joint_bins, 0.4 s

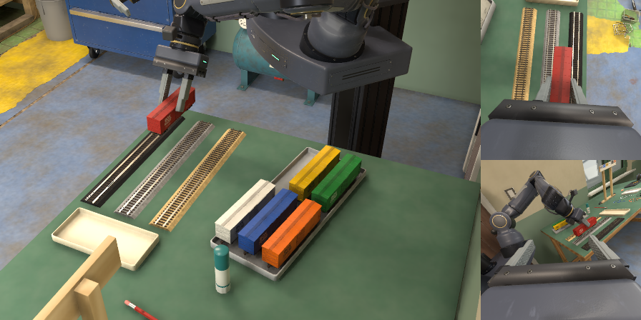R joints 15 46 1 90 54 88 59, 468 -95 218, -18 98 -9, 95 15 -29, 110. L joints 31 57 57 112 73 -81 114, 518 216 99, 43 36 -83, 64 -77 0, 35. Torso joints 520. Camera 805 1245 767, -32 -72 -62, -91 41 -1

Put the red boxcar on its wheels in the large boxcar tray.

128 129 128 128 128 128 128 255 190 95 143 173 118 159 116 70 129
